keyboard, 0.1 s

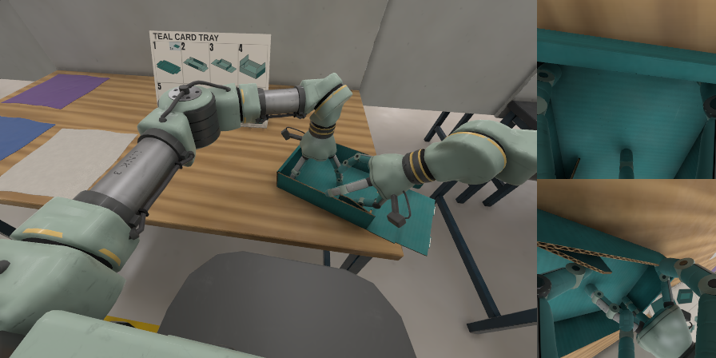R 178 395 322, -55 77 34, -66 -64 40, 79, tips 0 -48 147, 41 24 147, -41 24 147. L 126 460 427, 0 100 0, -9 0 100, 142, tips 0 82 147, 71 -41 146, -71 -41 147. Base. Head 10 48. Camera 1274, 0 75 66, 100 0 0

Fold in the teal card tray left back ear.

R> a1 L> x9 index -1 0 1
